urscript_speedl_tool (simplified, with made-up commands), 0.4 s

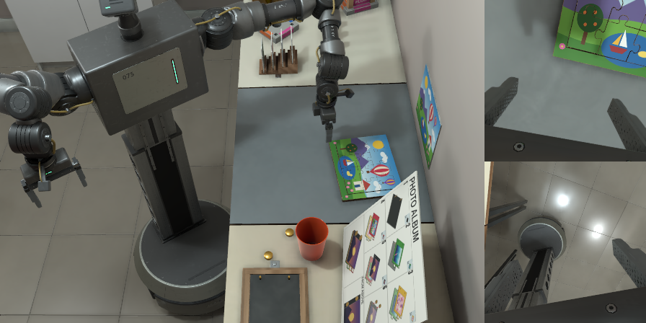R -551 1139 841, 0 100 0, -87 0 -49, 110. L 173 1536 1366, 1 100 0, 9 0 -100, 110. Base. Camera 2557, -6 78 62, 100 8 0

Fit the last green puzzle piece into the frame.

right: speedl(in_tool([0.000, 0.000, 0.000, 0.00, 0.00, 0.00]), a=5)
right: rq_move(0)
left: speedl(in_tool([-0.052, -0.017, -0.054, 0.00, 0.00, 0.00]), a=5)
left: rq_move(0)
set_base([0.000, 0.000, 0.000])
